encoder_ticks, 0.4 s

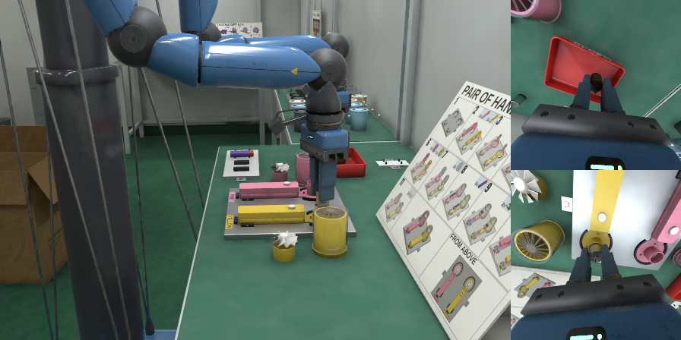R joints -37 18 67 0 -85 -15, 447 60 871, 0 0 -100, -79 61 0, 22. L joints 39 -8 100 0 -92 7, 316 407 877, 0 0 -100, -73 69 0, 22. Torso joints 829. Base. Camera 796 -737 1201, -50 81 -31, 85 52 -2
1628,2251,2812,2048,1080,1875,22,2494,1958,3181,2050,1002,2133,22,829,0,0,2048

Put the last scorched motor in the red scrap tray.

1629,2253,2799,2048,1092,1874,12,2490,1957,3165,2046,1023,2142,12,828,0,0,2048
